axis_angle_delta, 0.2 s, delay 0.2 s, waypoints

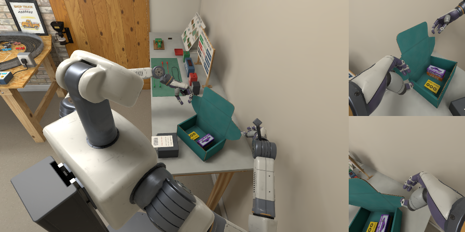R 623 -215 234, 28 71 -64, 93 -37 0, 28, tips 15 25 124, 24 68 126, 6 69 125, -10 41 66, -22 39 60. L 611 150 206, -7 -47 -88, -75 61 -27, 27, tips 15 -26 124, 24 -68 126, 6 -68 125, -10 -40 66, -21 -39 60. Base. Camera -76 -330 915, 55 44 -71, 67 -74 5

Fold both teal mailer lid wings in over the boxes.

right position: 0.1 0.0 0.0; rotation: 0.13 -0.84 -0.53 0.2; gripper: 2.8; thumb: 0.0 0.0 0.0; ring: 0.0 -0.1 -0.1; little: 0.0 0.0 -0.1
left position: 2.5 3.3 1.5; rotation: -0.43 0.48 0.77 14.3; gripper: 2.8; thumb: 0.0 0.0 0.0; index: 0.0 -0.1 0.0; middle: 0.0 0.0 0.0; ring: 0.0 0.0 0.1; little: 0.0 0.0 0.0
base: 0.0 0.0 -0.1
